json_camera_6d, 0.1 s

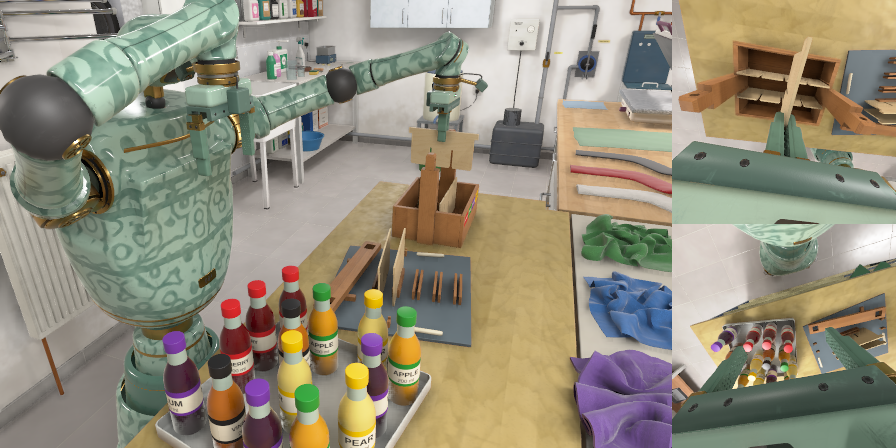R -180 -111 799, 2 91 42, 42 -39 82, 110. L 278 -229 1257, 2 91 42, -47 38 -80, 3. Base. Camera 1440, -2 -91 -42
{"right": {"position": [-0.180, -0.111, 0.799], "rotation": [-0.906, -0.164, 0.389, 0.422, -0.389, 0.819], "gripper": 0.110}, "left": {"position": [0.278, -0.229, 1.257], "rotation": [0.884, 0.184, -0.431, -0.468, 0.381, -0.798], "gripper": 0.003}, "base": [0.000, 0.000, 0.000]}

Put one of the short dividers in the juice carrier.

{"right": {"position": [-0.180, -0.111, 0.799], "rotation": [-0.906, -0.164, 0.390, 0.422, -0.389, 0.819], "gripper": 0.110}, "left": {"position": [0.280, -0.193, 1.277], "rotation": [0.918, 0.154, -0.366, -0.397, 0.394, -0.829], "gripper": 0.000}, "base": [0.000, 0.000, 0.000]}
